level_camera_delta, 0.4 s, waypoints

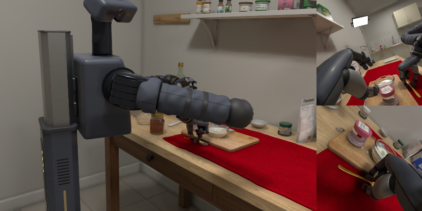R 175 450 1263, 14 98 12, 74 -19 65, 5, tips 15 33 124, 16 61 126, 6 44 74, -10 40 66, -21 39 60. L 155 296 1487, 26 59 -76, -50 76 42, 50, tips 15 -15 125, 24 -79 125, 6 -79 126, -10 -40 66, -22 -39 60. Base. Camera 1230, 0 23 97, 100 -2 0

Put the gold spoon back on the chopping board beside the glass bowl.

R500500500500500500495t500503501i501493500m500500500r500500500l500501498 L500500500500500500499t500500500i500500500m500500500r500500500l500500500
